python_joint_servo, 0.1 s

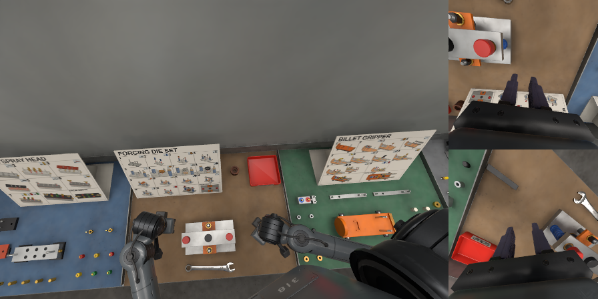R joints -34 30 -38 121 3 -78 23, 133 -148 147, 0 0 -100, -35 94 0, 37. L joints -15 1 -5 106 -38 -91 12, 320 167 159, 0 -1 -100, 51 86 -1, 25. Torso joints 768. Base. Head -29 69. Camera 209 -27 995, 32 -17 -93, -48 -88 0
right.servo_j([-0.586, 0.517, -0.657, 2.117, 0.050, -1.358, 0.407])
right.gripper.move(0.037)
left.servo_j([-0.266, 0.009, -0.085, 1.845, -0.669, -1.581, 0.212])
left.gripper.move(0.025)
torso.move(0.768)
base.move(0.000, 0.000, 0.000)
head.move(-0.500, 1.198)

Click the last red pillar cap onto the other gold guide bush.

right.servo_j([-0.585, 0.518, -0.658, 2.117, 0.051, -1.358, 0.408])
left.servo_j([-0.253, -0.020, 0.038, 1.834, -0.691, -1.583, 0.128])
